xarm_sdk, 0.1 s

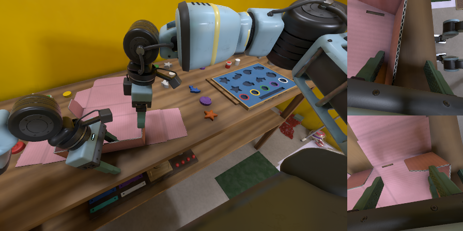R 533 -62 83, 4 18 -98, -97 26 1, 85. L 457 43 18, -10 -40 -91, -97 25 -1, 74. Base. Head -24 48. Camera 217 -32 404, 61 -27 -74, -41 -91 0
right.set_servo_cartesian([533.4, -62.2, 82.6, 179.2, 10.7, -105.3])
right.set_gripper_position(656)
left.set_servo_cartesian([456.7, 43.5, 17.8, -179.6, -24.2, -104.9])
left.set_gripper_position(571)
base.move(0.0, 0.0, 0.0)
head.move(-23.9, 48.0)

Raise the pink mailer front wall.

right.set_servo_cartesian([532.3, -63.1, 69.3, 180.3, 10.1, -105.0])
right.set_gripper_position(660)
left.set_servo_cartesian([473.7, 38.0, 24.4, -181.6, -23.9, -104.1])
left.set_gripper_position(317)
base.move(-0.3, 0.2, 0.0)
